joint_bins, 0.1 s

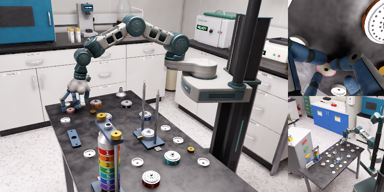R joints 16 -33 61 65 -2 44 -95, 741 121 13, 17 8 -98, -40 92 0, 47, tips 0 -33 128, -3 0 147, 0 33 127, -58 0 159. Torso joints 579. Base. Camera 539 1200 573, -11 -90 -42, -99 11 4

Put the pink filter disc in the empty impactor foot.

129 126 123 131 128 130 129 74 128 128 128 128 128 128 128 128 128 128 128 128 128 128 128 128
